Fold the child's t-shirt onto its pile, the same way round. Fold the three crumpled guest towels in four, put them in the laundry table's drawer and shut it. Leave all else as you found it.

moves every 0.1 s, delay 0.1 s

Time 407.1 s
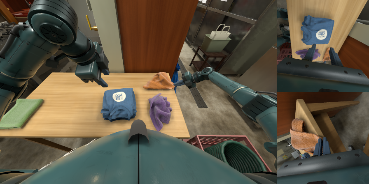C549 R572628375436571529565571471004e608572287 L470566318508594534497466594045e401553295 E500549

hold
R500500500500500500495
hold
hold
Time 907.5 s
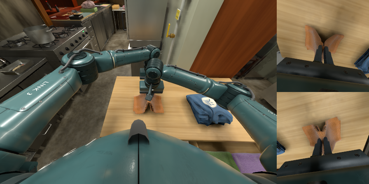C549 R518607329500599512400500500008e588567301 L518608347500599488600500500008e457545310 E500549

R496480495e499478507 L496481495
R494482494e497484506 L494482494
R492484492e495484506 L492483492
R490485490e492481507 L490484490
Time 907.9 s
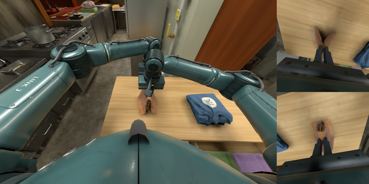C549 R516599326500599512400500500008e587559304 L515599345500599488600500500008e452540310 E500549

R488485489e492478507 L488485489
R487486488e489478507 L487487488
R487488488 L486488487
R487490488 L486489487
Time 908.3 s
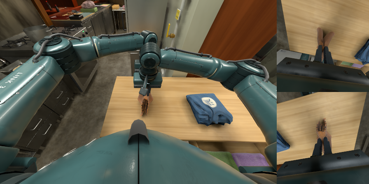C549 R510592321500599512400500500008e583550307 L510592340500599488600500500008e443537310 E500549

R486491488e486487505 L487491488
R487492488e488482504 L487492488e483493498
R489493490e489487503 L488493489e484494498
R490495491 L491495491e487496498
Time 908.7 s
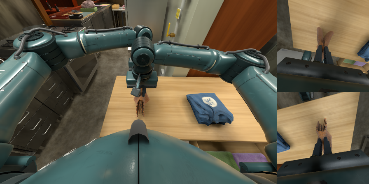C549 R505588316500599512400500500008e578544309 L504588334500599488600500500008e435534309 E500549

R495498495 L495499495
L498499499
R500500500
hold
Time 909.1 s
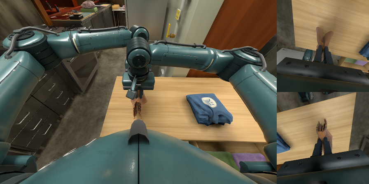C549 R503588314500599512400500500008e577544309 L502588332500599488600500500008e433534309 E500549

hold
hold
hold
hold
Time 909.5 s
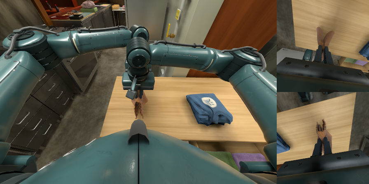C549 R502588314500599512400500500008e577544309 L502588332500599488600500500008e433534309 E500549

hold
hold
hold
hold
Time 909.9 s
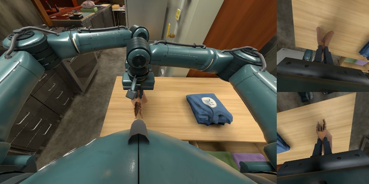C549 R502588314500599512400500500008e577544309 L502588332500599488600500500008e433534309 E500549

hold
hold
hold
hold
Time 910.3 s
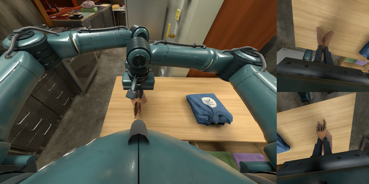C549 R502588314500599512400500500008e577544309 L502588332500599488600500500008e433534309 E500549

hold
hold
hold
hold
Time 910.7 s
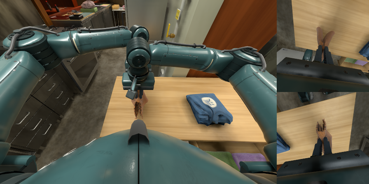C549 R502588314500599512400500500008e577544309 L502588332500599488600500500008e433534309 E500549

hold
hold
hold
hold
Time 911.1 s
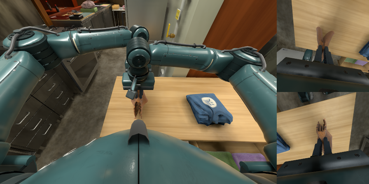C549 R502588314500599512400500500008e577544309 L502588332500599488600500500008e433534309 E500549

hold
hold
hold
hold
